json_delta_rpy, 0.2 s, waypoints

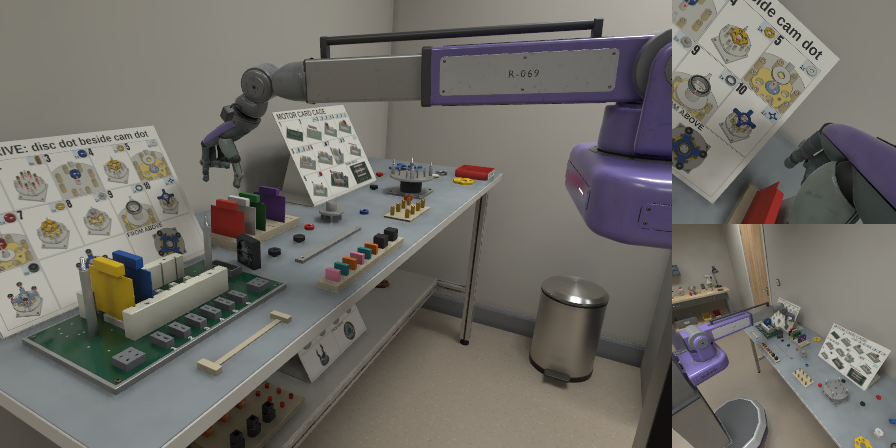R 831 6 162, -1 0 -100, 98 -21 -1, 45, tips 15 3 122, 15 91 122, 6 36 87, -8 31 78, -18 32 70. Base. Camera 284 866 394, 30 -90 -32, -95 -32 2

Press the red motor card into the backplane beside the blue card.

{"arm": {"position": {"x": 2.6, "y": -26.3, "z": -15.1}, "rotation": {"roll": -0.3, "pitch": -0.6, "yaw": 0.0}, "grip": 0.48, "thumb": {"thumb_x": -0.1, "thumb_y": -0.1, "thumb_z": 0.0}, "index": {"index_x": -0.1, "index_y": 0.0, "index_z": 0.0}, "middle": {"middle_x": 0.2, "middle_y": -0.2, "middle_z": -0.7}, "ring": {"ring_x": 0.0, "ring_y": -0.5, "ring_z": -0.8}, "little": {"little_x": 0.2, "little_y": 0.2, "little_z": 0.0}}}
